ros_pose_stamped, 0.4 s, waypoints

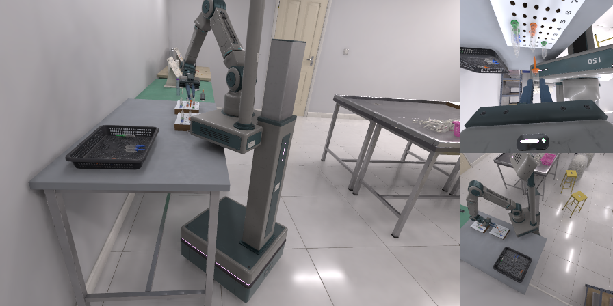R 350 29 171, -67 52 -53, -58 -81 -7, 13. Base. Camera -587 969 465, 52 -74 -43, -80 -60 8
pose: {position: {x: 0.3504, y: 0.0290, z: 0.1712}, orientation: {x: -0.839, y: 0.251, z: 0.450, w: 0.174}}
gripper: {position: 0.0125}
base: {forward: 0.0000, left: 0.0000, turn_left: 0.000}

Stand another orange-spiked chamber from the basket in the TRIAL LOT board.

pose: {position: {x: 0.3448, y: -0.0135, z: 0.1193}, orientation: {x: -0.821, y: 0.270, z: 0.481, w: 0.146}}
gripper: {position: 0.0089}
base: {forward: 0.0000, left: 0.0001, turn_left: 0.000}
